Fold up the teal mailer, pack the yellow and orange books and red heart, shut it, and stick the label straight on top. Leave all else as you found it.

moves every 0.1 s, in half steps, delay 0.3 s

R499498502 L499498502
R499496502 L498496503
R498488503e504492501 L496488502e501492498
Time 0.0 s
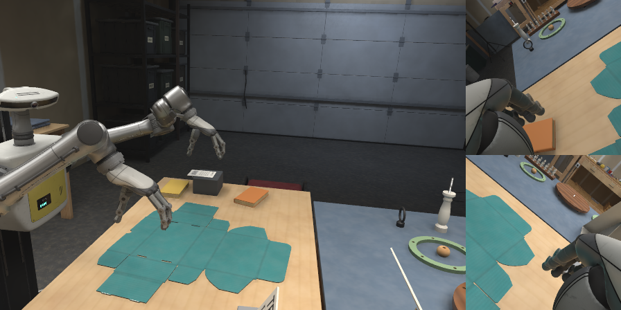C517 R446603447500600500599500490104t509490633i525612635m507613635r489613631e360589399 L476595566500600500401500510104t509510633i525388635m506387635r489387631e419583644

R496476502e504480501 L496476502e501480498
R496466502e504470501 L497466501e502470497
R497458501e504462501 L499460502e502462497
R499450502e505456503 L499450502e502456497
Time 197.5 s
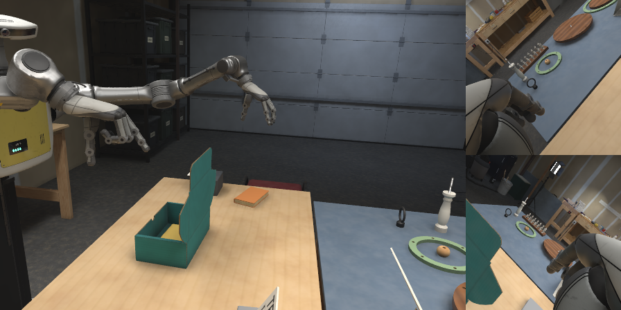C517 R436558439525597503596475513073t509490633i516612634m507547580r489544572e329525379 L525565591500600499412501548104t509510633i525388635m507388636r488387632e425547625

hold
hold
hold
hold
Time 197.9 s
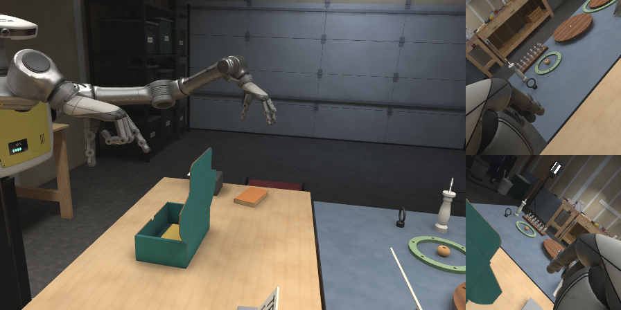C517 R436558438524597503596475513073t509490633i516612634m507547580r489544572e329525379 L525565590500600499412500548104t509510633i525388635m507388636r488387632e425547625

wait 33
L497520501
L497544501
L497570501
L497586501
L497596501
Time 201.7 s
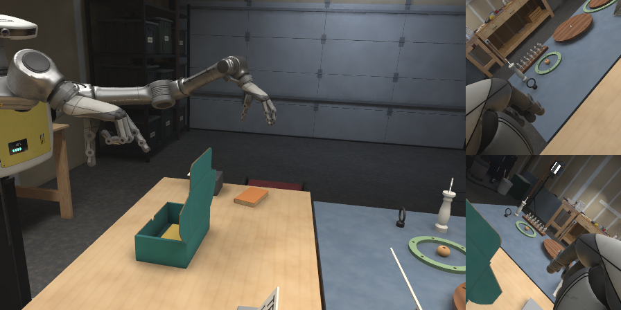C517 R436558438524597503596475513073t509490633i516612634m507547580r489544572e329525379 L525566590500600499412500548104t509510633i525388635m507388636r488387632e425548625

L497598501
L496598499
L496600499
L497600501
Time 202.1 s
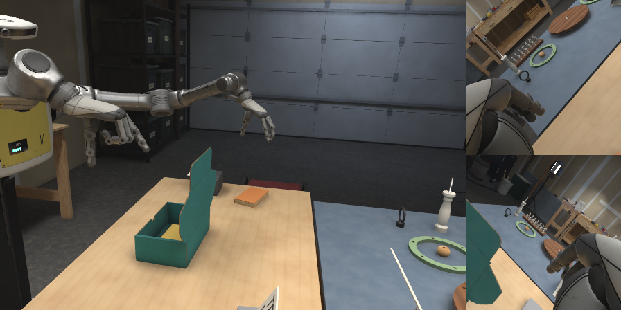C517 R436558439524597503596475513073t509490633i516612634m507547580r489544572e329525379 L525584590500600499412500548104t509510633i525388635m507388636r488387632e423558628

L497598501e493544493
L497598501
L497598501
L497596501501500498500
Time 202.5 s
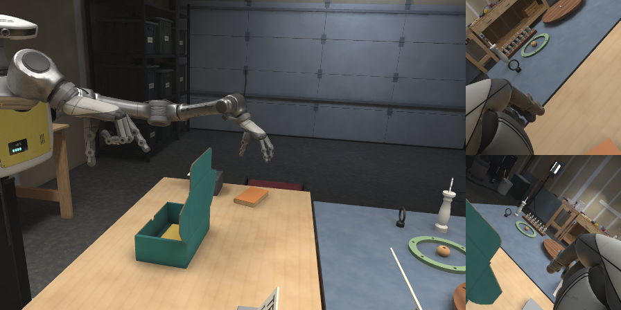C517 R436558439524597503596475513073t509490633i516612634m507547580r489544572e329525379 L525605590500600499412500548104t509510633i525388635m507388636r488387632e420570629

L496590499
L497576501
L498556499
L496530499
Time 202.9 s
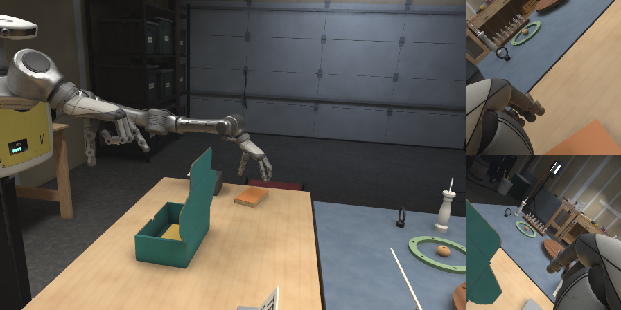C517 R436558439524597503596475513073t509490633i516612634m507547580r489544572e329525379 L525626590500600499412500548104t509510633i525388635m507388636r488387632e419579627

hold
L497496501
hold
hold
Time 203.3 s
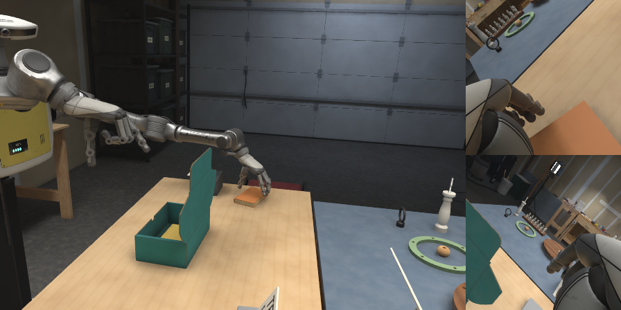C517 R437558438524597503596475513073t509490633i516612634m507547580r489544572e329525379 L525639590500600500412500548104t509510633i525388635m507388636r488387632e418585624

hold
L497498501
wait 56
L497510501t501495501i500503501m500502500r500502499
L497524501t501492501i500506501m500506500r500505499
L497532501t502489501i500509501m500509500r500508500
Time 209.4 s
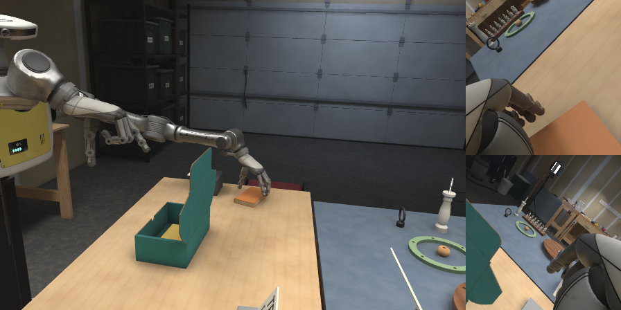C517 R436558438524597503596475513073t509490633i516612634m507547580r489544572e329525379 L525639590500600500412501548104t509510633i525388635m507388636r488387632e418585624

L497530501t502490500i500510500m500511500r500510500
L496518499t500501500i500504500m500499500r500505500
Lt500489501i500503501m499500500
Lt501469501i499513503m500505500r500503501
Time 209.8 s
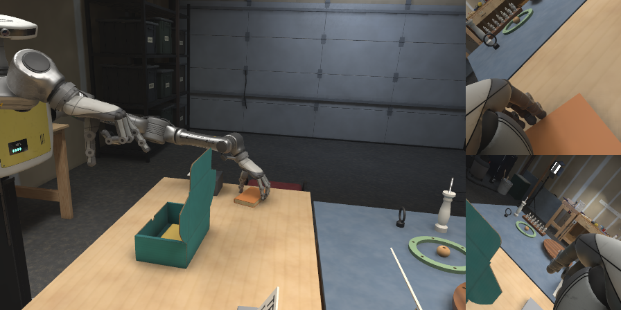C517 R436558438524597503596475513073t509490633i516612634m507547580r489544572e329525379 L525645590500600500412500548090t510502634i525396636m507395636r488394631e418587623

Lt503450495i499524502m500513500r500505501
Lt502453495i498526502r500508501
L497498501t503453493i498528500m500514499
L497488501t502453493
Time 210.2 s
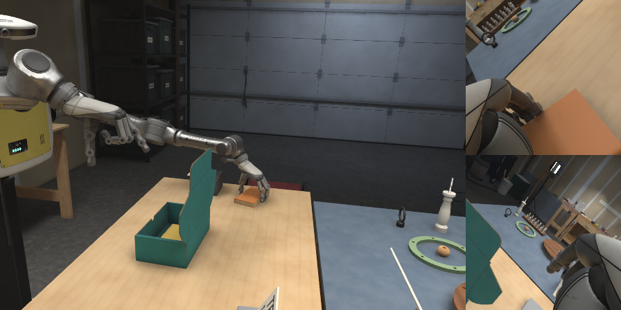C517 R436558439525597503596475513073t509490633i516612634m507547580r489544572e329525379 L525646590501600500412501548087t510499635i525396637m506396636r488396631e417588622

L494476498t502453493
L477464485500498500500t502453493
L452460471500496500500t502453493
L433452456500494500500t502453493r501508501e471504548
L419446448500492500500t502453493e472502546
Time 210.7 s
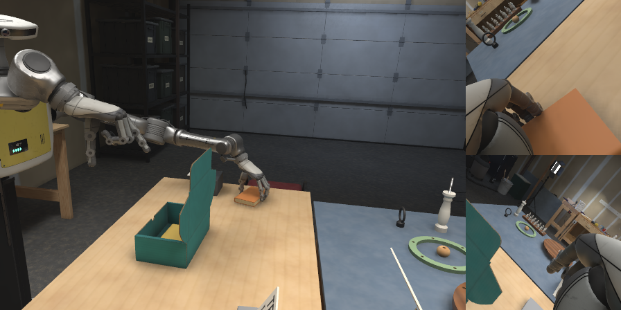C517 R437558438524597503596475513073t509490633i516612634m507547580r489544572e329525379 L525644590500600500412500548085t511498634i525397636m507396635r488396631e417587623

L414446442499492502500t502453493
L412450441499494502500t502453493
L413452439499494502500t502453493
L413458436499494502500t502453493
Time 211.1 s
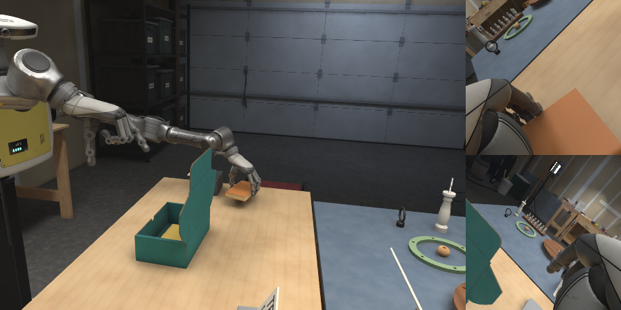C517 R436558439524597503596475513073t509490633i516612634m507547580r489544572e329525379 L512635582501600501410501544085t511498634i525397636m507397635r489396631e410589634

L411464435501494503500t502453493
L409468434501494503500t502453493
L412472431499494502500t502453493
L413476425499492502500t502453493r500507500
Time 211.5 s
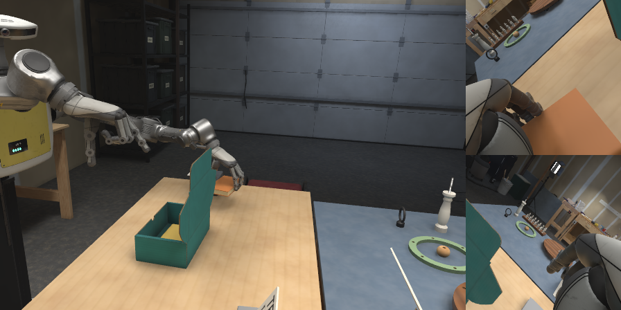C517 R436558438524597503596475513073t509490633i516612634m507547580r489544572e329525379 L494626569501600500408501539085t511498634i525397636m507397635r489396632e406591639

L419480419501492503500t502453493
L425484413501494503500t502453493
L438486405501494503500t502453493i499527500r500508501e533516426
L449488398499494502500t502453493e537514410
